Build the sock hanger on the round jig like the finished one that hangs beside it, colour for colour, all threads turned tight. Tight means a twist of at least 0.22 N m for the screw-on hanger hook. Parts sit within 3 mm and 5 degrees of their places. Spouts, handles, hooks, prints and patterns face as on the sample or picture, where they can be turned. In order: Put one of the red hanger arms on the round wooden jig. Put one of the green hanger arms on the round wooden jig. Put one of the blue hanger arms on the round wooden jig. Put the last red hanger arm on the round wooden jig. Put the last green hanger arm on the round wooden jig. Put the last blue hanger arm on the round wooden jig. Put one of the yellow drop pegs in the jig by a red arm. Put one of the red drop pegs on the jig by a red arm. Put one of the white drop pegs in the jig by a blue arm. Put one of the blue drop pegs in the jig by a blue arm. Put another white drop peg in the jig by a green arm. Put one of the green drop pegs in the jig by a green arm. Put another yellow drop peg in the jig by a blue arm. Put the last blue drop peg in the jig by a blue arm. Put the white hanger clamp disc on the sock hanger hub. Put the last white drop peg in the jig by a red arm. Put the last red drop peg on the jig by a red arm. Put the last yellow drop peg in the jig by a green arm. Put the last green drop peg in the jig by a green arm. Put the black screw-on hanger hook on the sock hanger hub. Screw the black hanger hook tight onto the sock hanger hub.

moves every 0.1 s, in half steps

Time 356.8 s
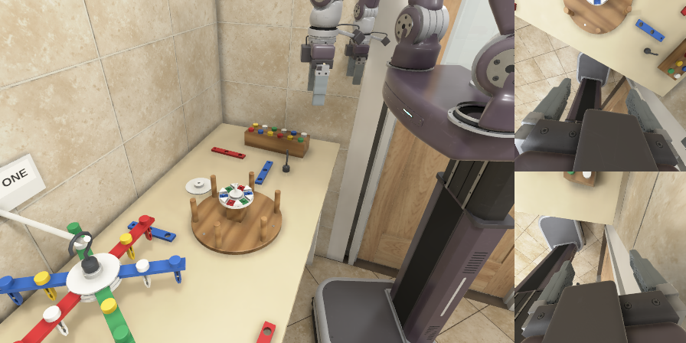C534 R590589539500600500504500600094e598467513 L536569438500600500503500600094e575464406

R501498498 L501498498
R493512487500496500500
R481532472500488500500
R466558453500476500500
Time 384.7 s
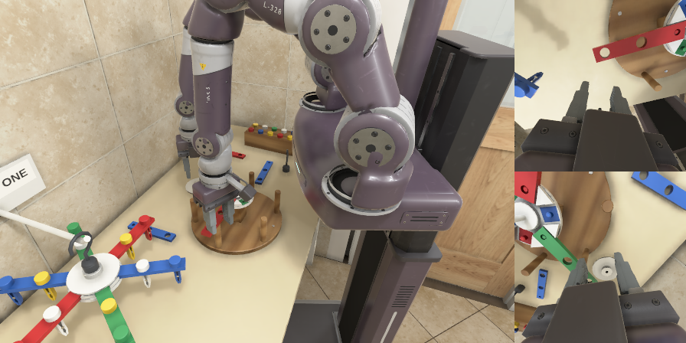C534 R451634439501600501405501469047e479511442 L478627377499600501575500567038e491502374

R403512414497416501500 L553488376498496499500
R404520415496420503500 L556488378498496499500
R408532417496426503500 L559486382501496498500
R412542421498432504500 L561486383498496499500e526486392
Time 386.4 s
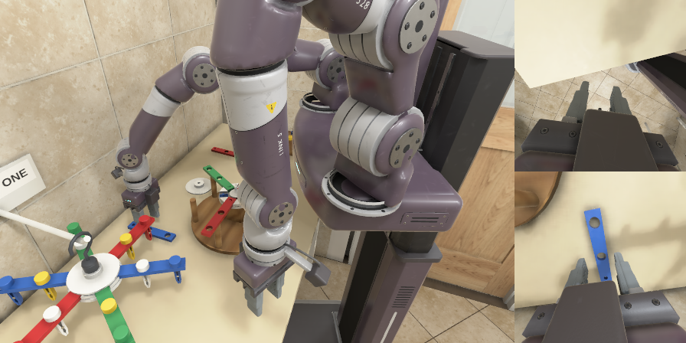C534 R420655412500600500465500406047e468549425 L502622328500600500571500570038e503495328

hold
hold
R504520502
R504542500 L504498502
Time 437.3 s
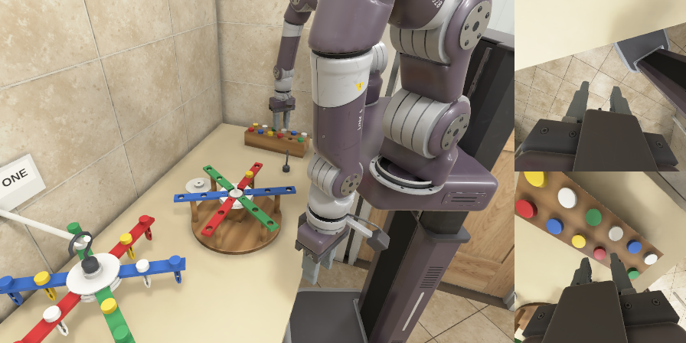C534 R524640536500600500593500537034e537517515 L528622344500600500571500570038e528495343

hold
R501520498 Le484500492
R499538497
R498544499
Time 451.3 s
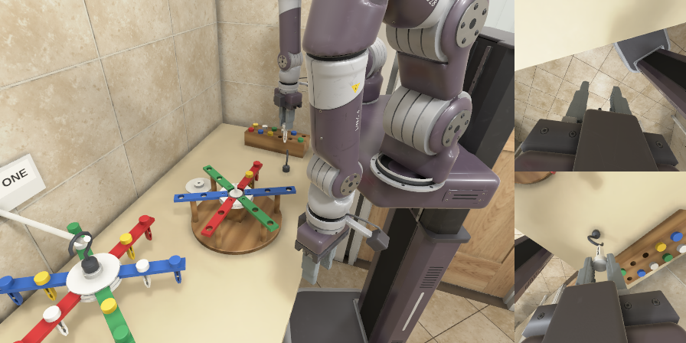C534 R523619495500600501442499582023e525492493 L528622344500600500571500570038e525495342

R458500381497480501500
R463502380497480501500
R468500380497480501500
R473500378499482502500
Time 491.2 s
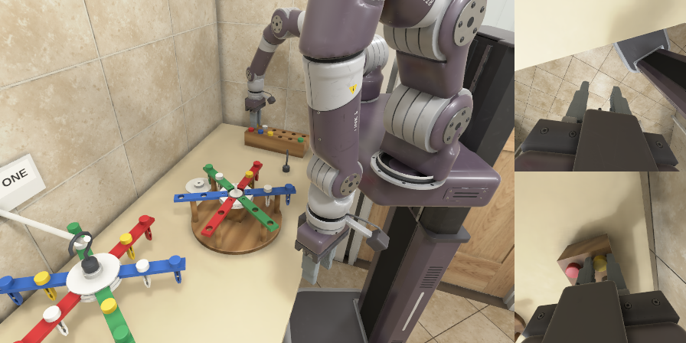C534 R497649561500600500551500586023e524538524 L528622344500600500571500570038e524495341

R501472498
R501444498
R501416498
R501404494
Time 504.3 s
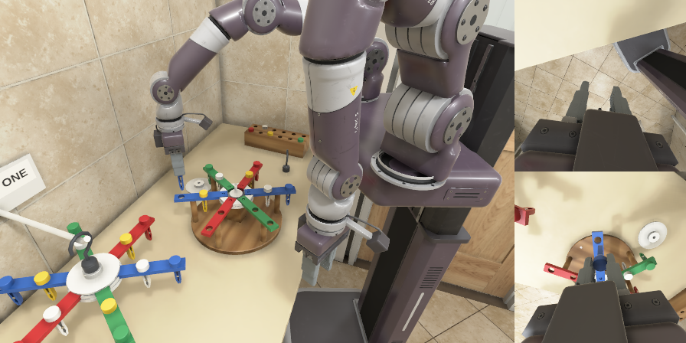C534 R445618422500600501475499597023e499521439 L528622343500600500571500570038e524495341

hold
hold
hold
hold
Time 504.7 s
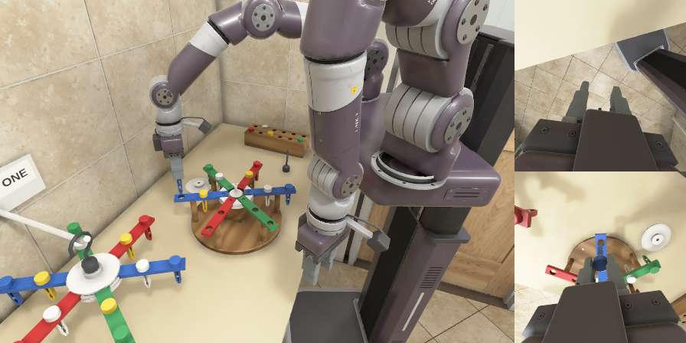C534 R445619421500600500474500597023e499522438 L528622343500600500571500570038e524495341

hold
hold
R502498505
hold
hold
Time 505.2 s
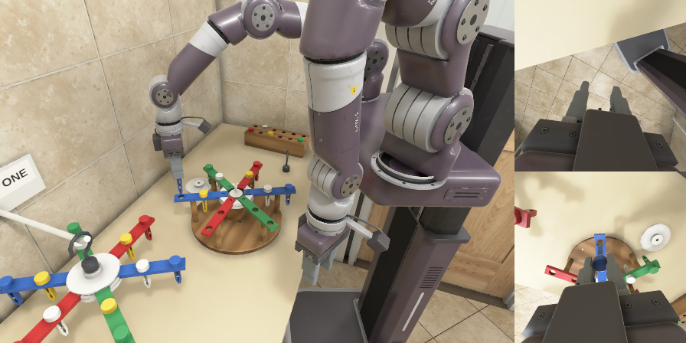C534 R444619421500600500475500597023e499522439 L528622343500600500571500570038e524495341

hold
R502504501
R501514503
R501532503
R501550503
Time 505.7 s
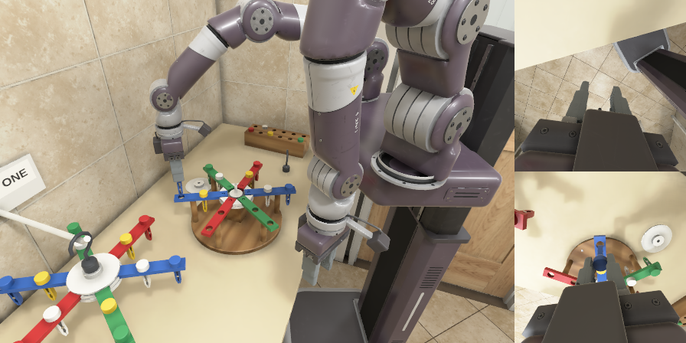C534 R444623421500600500474500597023e498525439 L528622343500600500571500570038e524495341

R502558501
R502552501
R504532502
hold
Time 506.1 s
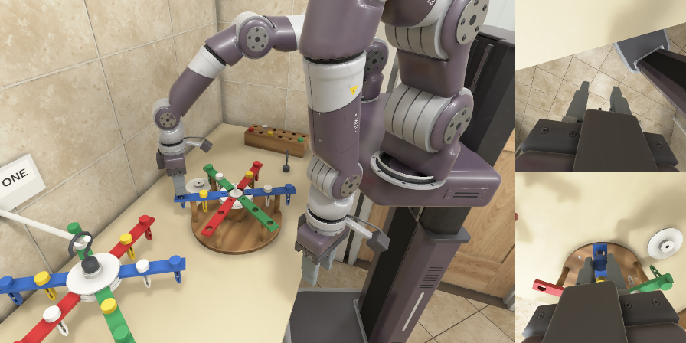C534 R444634421501600500474500597023e496533438 L528622343500600500571500570038e524495341

hold
hold
hold
R499514502
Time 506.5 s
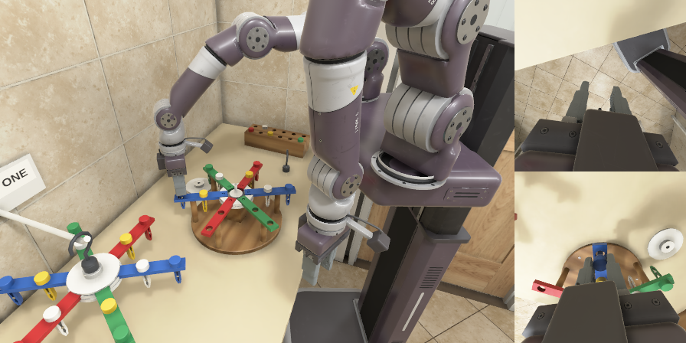C534 R444634421500600500474500597023e496533438 L528622343500600500571500570038e524495341

R499528502
R502522501
hold
hold
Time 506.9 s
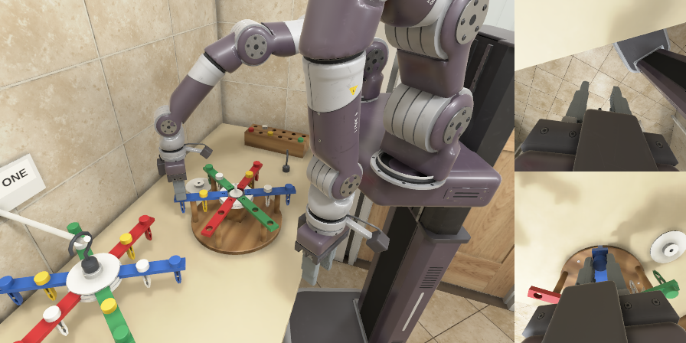C534 R444638421500600500474500597023e496536438 L528622343500600500571500570038e524495341

R504498502
hold
hold
R501498503500500500511
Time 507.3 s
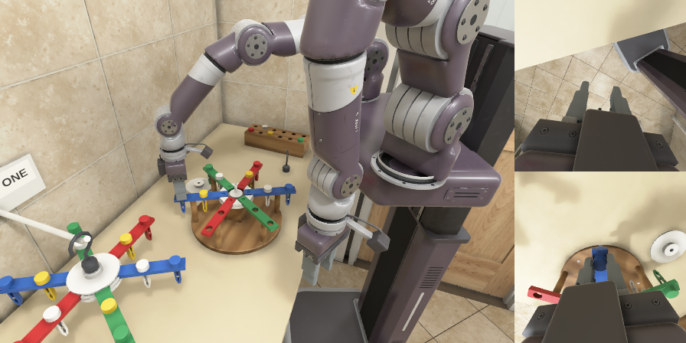C534 R444638421500600500474500597023e496536438 L528622343500600500571500570038e524495341

hold
hold
R504498502
hold
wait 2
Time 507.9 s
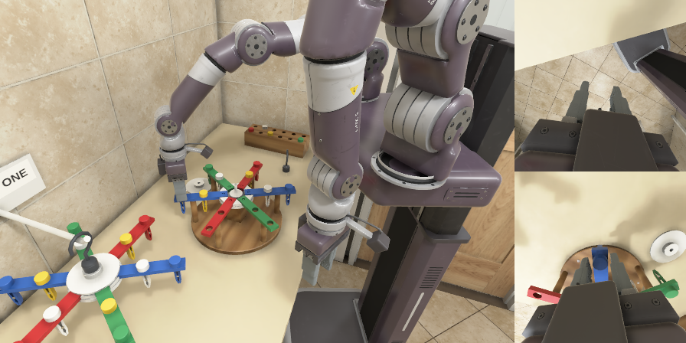C534 R444638421500600500474500597034e495536438 L528622343500600500571500570038e524495341

R501474503499504502500
R497456510499510502520
R485462537502524501500
R474486568500542500500
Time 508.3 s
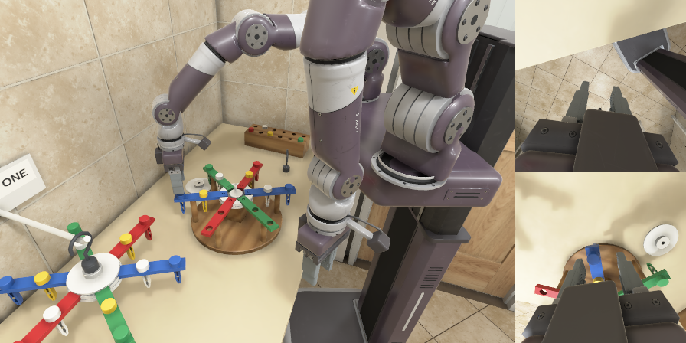C534 R442631426499600500487500599054e496532440 L528622343500600500571500570038e524495341

R465516594500568500500
R467540611500588500500
R489554618500598500500
R514556617502602501500
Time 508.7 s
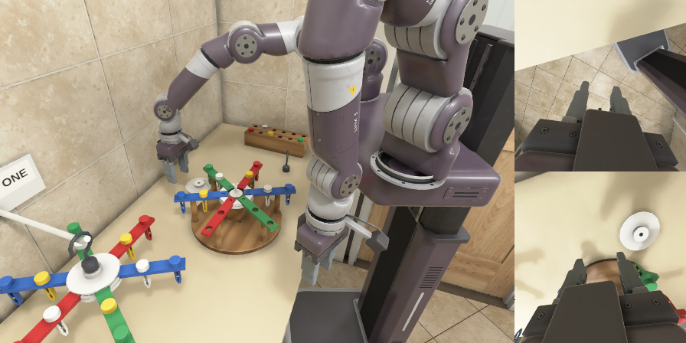C534 R437640450500600500550500587054e492539453 L528622344500600500571500570038e524495341

R539554612502596501500
R551552601502582501500
R544548572502558501500
R530542542502534501500
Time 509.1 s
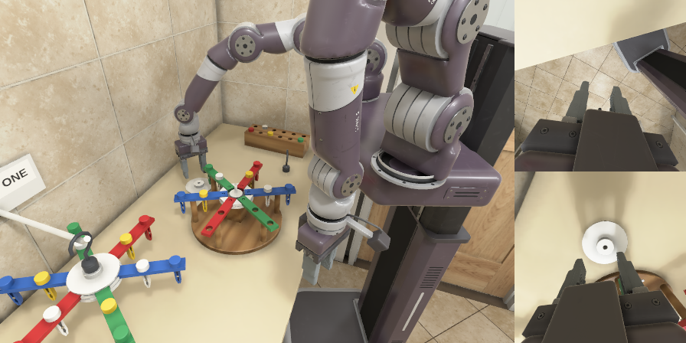C534 R445651468500600500587500550054e492542465 L528622344500600500571500570038e524495341

R515524519502516501500
hold
R502498501
hold
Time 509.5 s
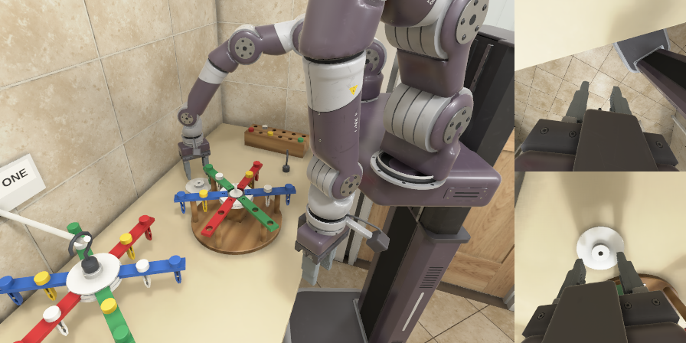C534 R446654469500600501589500546054e492543466 L528622344500600500571500570038e524495341

R502502501
R502522501
R501542503
R501550503
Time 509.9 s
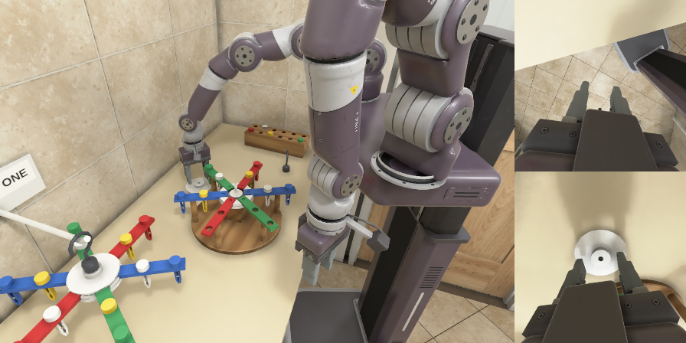C534 R446658470500600501589500546054e492548466 L528622344500600500571500570038e524495341

R502542501
R503524499
hold
hold
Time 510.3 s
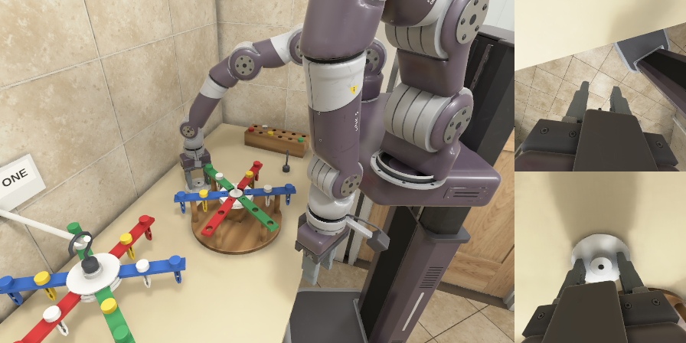C534 R446664470500600501589500546054e492554466 L528622344500600500571500570038e524495341

hold
hold
R502498501500500500460
R502498501500500500460
R502498501500500500465
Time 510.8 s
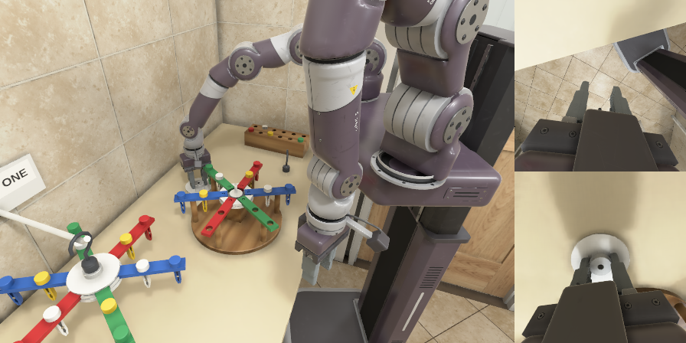C534 R446664470500600501589500546035e492554466 L528622344500600500571500570038e524495341

hold
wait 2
R497480501
R490464502497500501500
R468464501
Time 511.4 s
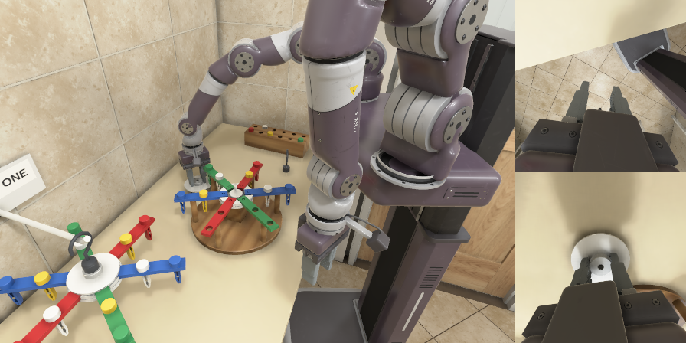C534 R445661470500600500589500546035e492551467 L528622344500600500571500570038e524495341

R445466501
R447442502
R463412501
R483388498
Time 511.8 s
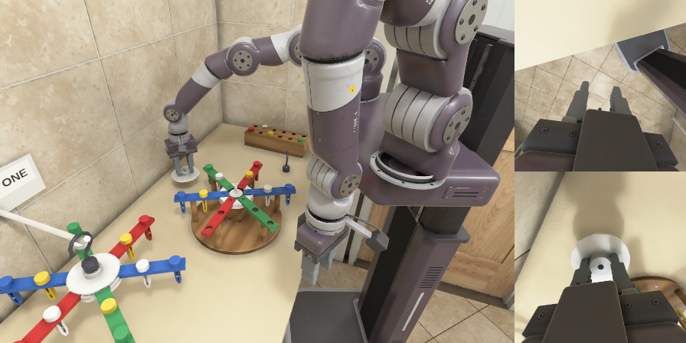C534 R435649470500600500589501546035e491549466 L528622344500600500571500570038e524495341

R501382494
R524396481
R545418465
R567444445
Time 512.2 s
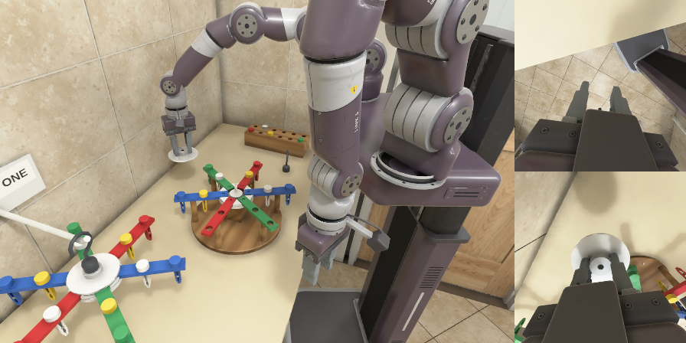C534 R438627466499600500589501546035e494527464 L528622344500600500571500570038e524495341

R584462429
R596482419
R600496415
R603506414
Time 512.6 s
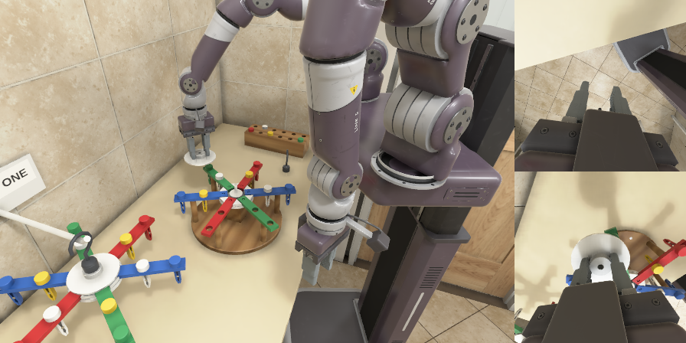C534 R457623450499600500589501546035e502512454 L528622344500600500571500570038e524495341

R602512415
R599514418
R591514423
R573512441
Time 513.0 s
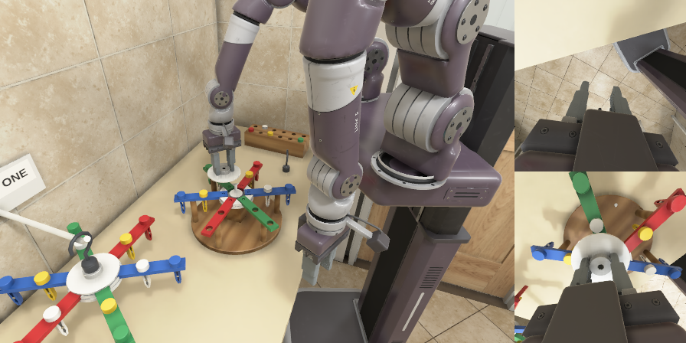C534 R476625432499600500589501546035e510507442 L528622343500600500571500570038e524495341

R552508460
R528504481
R512502495
hold
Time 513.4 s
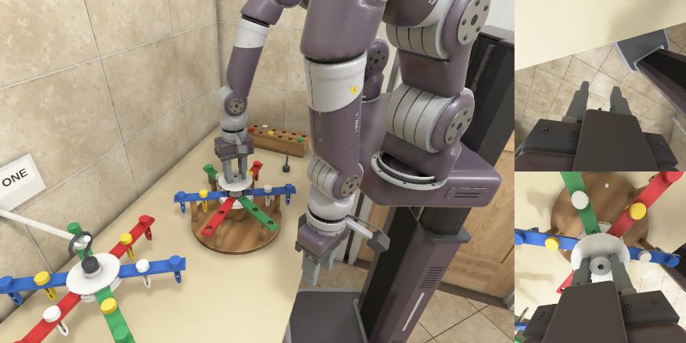C534 R483627426500600500589500546035e512507438 L528622343500600500571500570038e524495341

hold
hold
R504502502
R503506504
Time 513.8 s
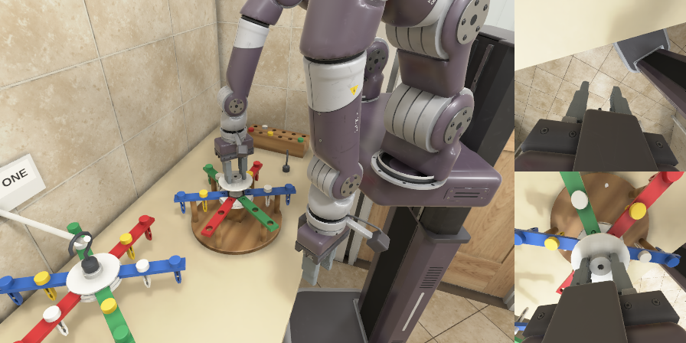C534 R483627426500600499589500546035e512507438 L528622343500600500571500570038e524495341

R503508504
R501508503
R502510501
R502510501
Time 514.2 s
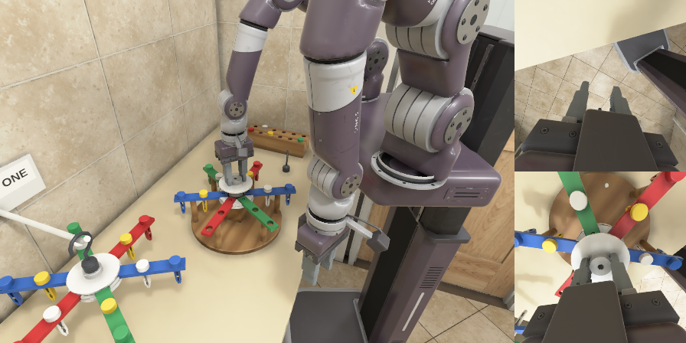C534 R483629427500600499589500546035e511509438 L528622343500600500571500570038e524495341

R504510502
R504510502
R502510501
R502510501
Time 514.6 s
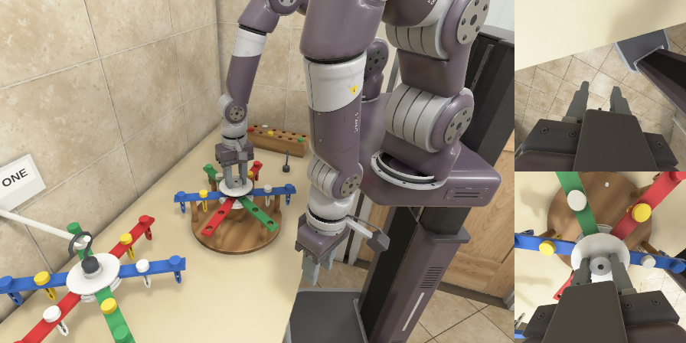C534 R483632427500600500589500546035e510510437 L528622343500600500571500570038e524495341

R502510501
R502510501
R504510502
R504510502
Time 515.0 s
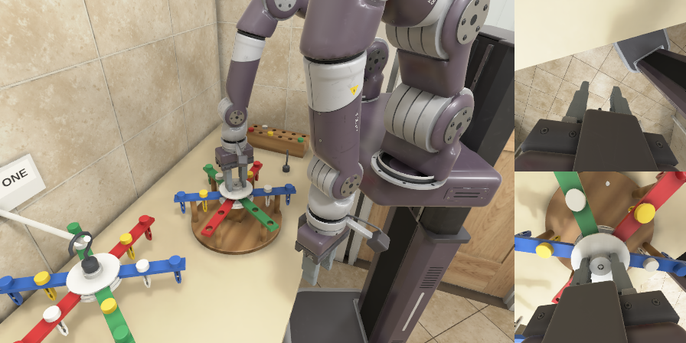C534 R483634427500600500589500546035e509513437 L528622343500600500571500570038e524495341

R504510502
R502510501
R502508501
R502508501
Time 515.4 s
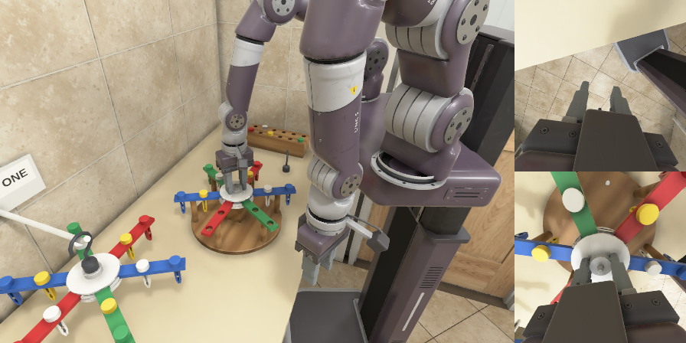C534 R483637427500600500589500546035e508515437 L528622343500600500571500570038e524495341

hold
hold
R502498501500500500513
hold
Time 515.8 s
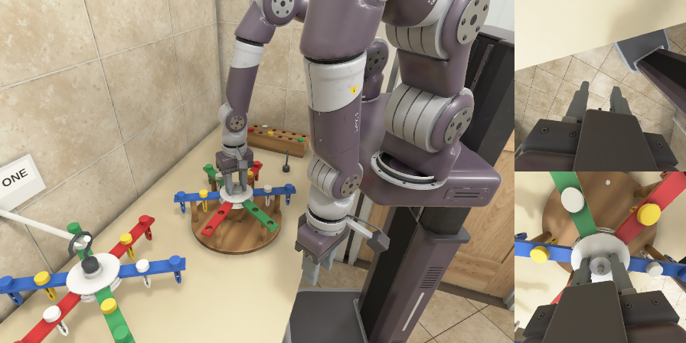C534 R483637427500600500589500546039e508515437 L528622343500600500571500570038e524495341

hold
hold
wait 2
R502474505
R504450513
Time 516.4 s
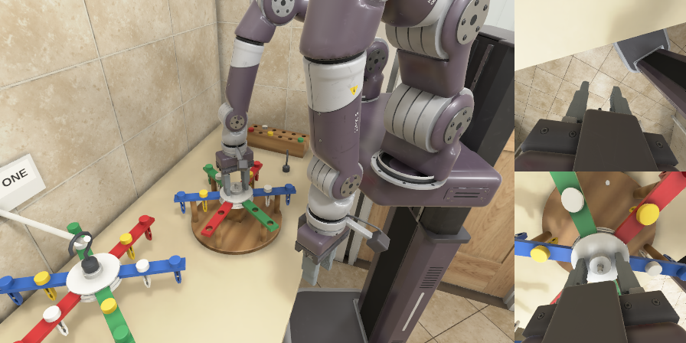C534 R483637427500600500589500546048e509514437 L528622343500600500571500570038e524495341

R511442544
R518450579501500498486
R522470610
R526490628500498500500
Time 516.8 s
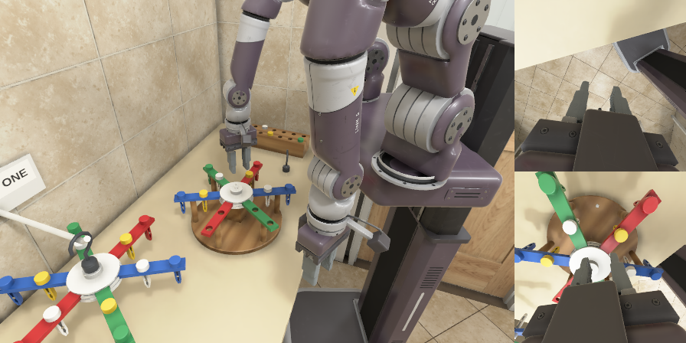C534 R485626438500600500589500546034e512504448 L528622343500600500571500570038e524495341

R527504635
R528510634
R528514634503500499500
R528516634
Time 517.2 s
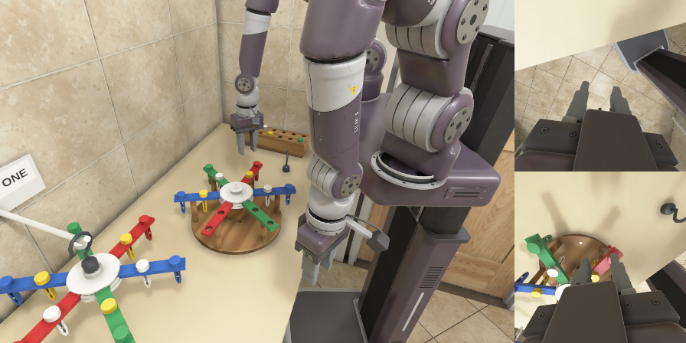C534 R491627470500600499588501547034e512503468 L528622344500600500571500570038e524495341

R530518635
R530520635503498499500
R527520635
R527518635
